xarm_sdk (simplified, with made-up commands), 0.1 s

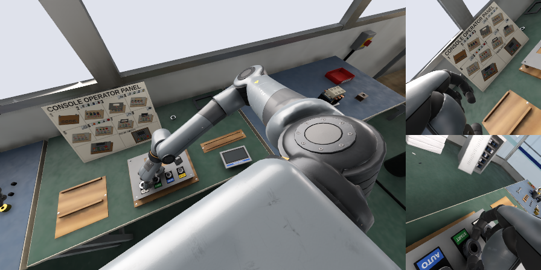R 379 38 55, 0 1 -100, -21 98 1, 11, tips 16 27 108, 26 65 109, 6 44 66, -13 41 59. L 419 394 291, 0 0 -100, -91 42 0, 19, tips 18 -21 108, 26 -70 109, 6 -44 75, -13 -40 67. Base. Head -33 57. Camera 108 -37 714, 45 -29 -84, -54 -84 0
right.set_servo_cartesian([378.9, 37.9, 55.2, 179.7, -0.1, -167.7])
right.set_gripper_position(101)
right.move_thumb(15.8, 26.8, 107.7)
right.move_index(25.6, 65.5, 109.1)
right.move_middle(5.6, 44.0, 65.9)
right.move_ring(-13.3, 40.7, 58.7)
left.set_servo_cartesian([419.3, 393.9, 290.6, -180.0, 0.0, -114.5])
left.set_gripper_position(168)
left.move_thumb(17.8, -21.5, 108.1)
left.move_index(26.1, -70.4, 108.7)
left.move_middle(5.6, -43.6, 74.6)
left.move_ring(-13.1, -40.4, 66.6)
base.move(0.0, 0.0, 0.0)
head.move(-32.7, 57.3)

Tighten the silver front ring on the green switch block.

right.set_servo_cartesian([377.2, 37.0, 56.1, 179.3, 0.2, -185.2])
right.set_gripper_position(0)
right.move_thumb(19.8, 39.8, 102.7)
right.move_index(24.6, 51.5, 103.1)
right.move_middle(5.6, 45.0, 63.9)
right.move_ring(-13.3, 41.7, 57.4)
left.set_servo_cartesian([419.7, 393.5, 290.6, -180.0, 0.0, -114.6])
left.set_gripper_position(172)
left.move_thumb(18.3, -21.6, 108.1)
left.move_index(26.2, -70.3, 108.7)
left.move_middle(5.6, -44.0, 74.3)
left.move_ring(-13.2, -40.4, 66.7)
base.move(0.0, -0.1, 0.0)
head.move(-32.6, 57.3)
